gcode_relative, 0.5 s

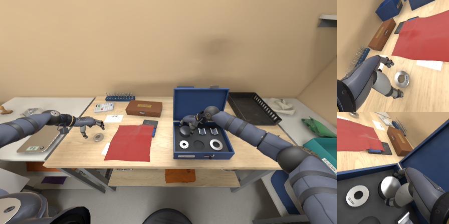R 582 -23 964, -13 6 -99, 62 78 -3, 59, tips 13 9 125, 25 86 125, 6 81 125, -10 42 56, -22 42 51. L 472 540 965, 0 0 -100, -81 58 0, 84, tips 15 3 124, 24 -96 126, 7 -96 125, -10 -40 66, -21 -39 60. Base. Head 10 43. Camera 134 14 1539, 71 12 -69, 17 -99 0

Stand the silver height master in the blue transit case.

T1 G91 G1 X-0.5 Y0.0 Z-5.6 A0.0 B0.0 C0.0 S43.9
T1 M100 (thumb) -0.4 -3.2 1.0
T1 M100 (index) 0.0 2.5 0.5
T1 M100 (middle) 0.5 1.9 1.1
T2 G91 G1 X0.0 Y-0.1 Z-0.4 A0.0 B0.0 C0.0 S81.8
T2 M100 (thumb) 0.0 -2.0 0.0
T2 M100 (index) 0.0 1.6 0.0
T2 M100 (middle) 0.0 2.1 0.0
